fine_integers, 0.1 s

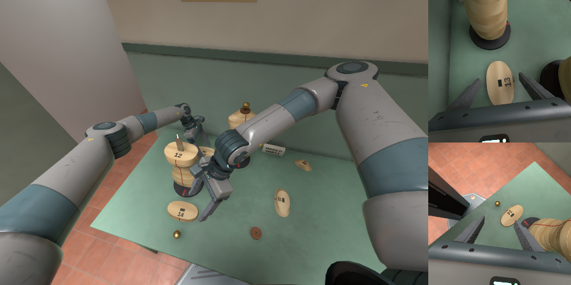R 342 30 168, -15 41 -90, 94 35 0, 86. L 706 -8 37, -20 -39 -90, -95 31 8, 110. Base. Camera 138 -8 669, 70 -6 -71, -9 -100 0
34182,3015,16788,-15734,-22563,-3581,8559,70562,-768,3735,16188,-21861,2802,10955,0,0,0

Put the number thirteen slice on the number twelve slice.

34189,3004,16790,-15736,-22568,-3573,8559,70496,-781,2101,16252,-21810,2979,10955,-4,2,5
